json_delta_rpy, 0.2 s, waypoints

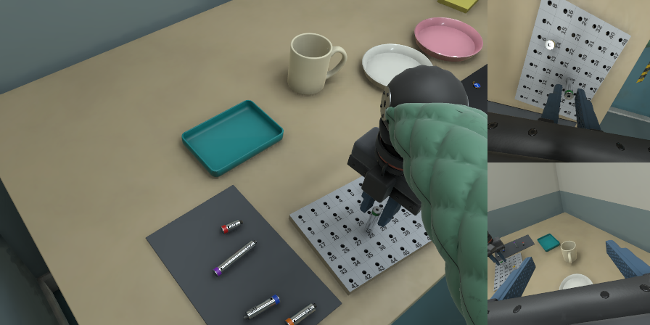R 705 -95 328, 64 71 -29, 76 -64 9, 110. L 597 359 73, 0 0 -100, -100 8 0, 22. Camera 497 758 627, 42 -46 -78, -73 -68 1

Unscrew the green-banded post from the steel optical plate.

{"right": {"position": {"x": -0.1, "y": 0.0, "z": 0.1}, "rotation": {"roll": 0.0, "pitch": -0.1, "yaw": 0.0}}, "left": {"position": {"x": -0.8, "y": -0.4, "z": -1.0}, "rotation": {"roll": -0.1, "pitch": 0.0, "yaw": -28.5}}}
